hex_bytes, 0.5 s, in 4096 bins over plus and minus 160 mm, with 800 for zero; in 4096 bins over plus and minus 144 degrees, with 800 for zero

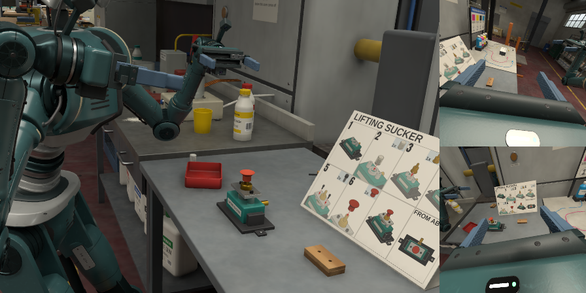R -92 123 703, 82 22 52, 55 -4 -84, 110. L 44 163 1158, 37 7 -93, -93 -6 -37, 110. Base. Camera 547, 1 31 95, 100 -5 0

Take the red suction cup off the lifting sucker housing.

80080080080080080000080080080080080080000085C7D67FC
